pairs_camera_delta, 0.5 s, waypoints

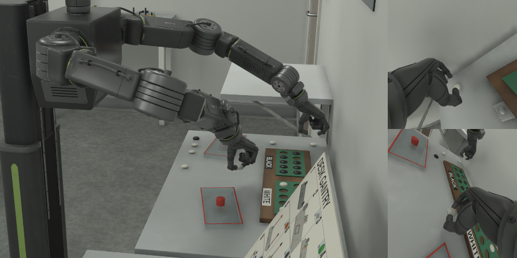R 124 109 1584, -2 94 34, 77 -20 60, 8, tips 15 24 91, 15 53 91, 6 37 54, -8 34 49, -18 34 44. L 373 20 1853, -2 94 33, -100 -3 2, 17, tips 14 -19 91, 14 -60 92, 6 -37 62, -8 -34 55, -18 -33 50. Base. Camera 1456, 1 -94 -33

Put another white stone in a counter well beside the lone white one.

R: position x=+78 y=+21 z=-77 rotation rx=-0.1 ry=+16.2 rz=+5.7 grip=-8 thumb thumb_x=+0 thumb_y=+6 thumb_z=-3 index index_x=+1 index_y=-5 index_z=-2 middle middle_x=+0 middle_y=+1 middle_z=+0 ring ring_x=-1 ring_y=+2 ring_z=-1 little little_x=+0 little_y=+2 little_z=-1 | L: position x=+8 y=+9 z=+17 rotation rx=+0.2 ry=-2.9 rz=-1.3 thumb thumb_x=+0 thumb_y=+1 thumb_z=+0 index index_x=+0 index_y=+0 index_z=+0 middle middle_x=+0 middle_y=+0 middle_z=+0 ring ring_x=+0 ring_y=+0 ring_z=-1 little little_x=+0 little_y=+0 little_z=+0 | base forward=+0 left=+0 turn_left=+0.0
